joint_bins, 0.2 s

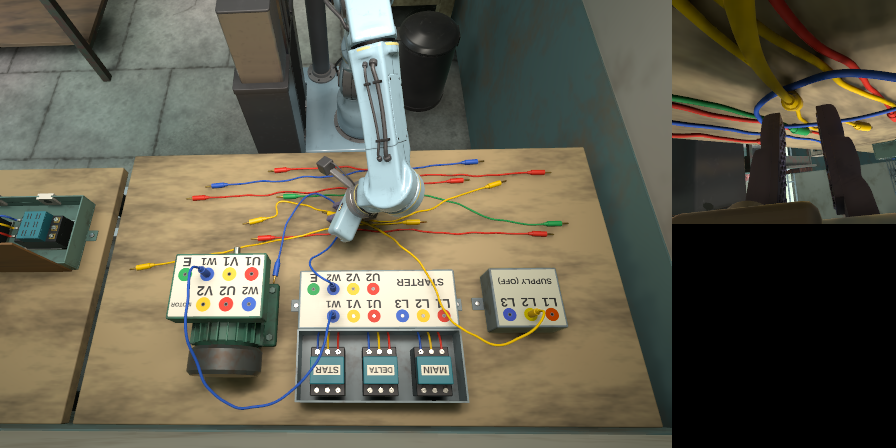R joints 101 18 18 110 -61 89 -69, -10 -394 32, -51 22 -83, -41 -91 0, 20. Torso joints 292. Base. Camera 13 -753 779, -3 40 -92, 100 -1 -4

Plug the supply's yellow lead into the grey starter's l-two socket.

128 129 128 130 130 122 132 70 128 128 128 128
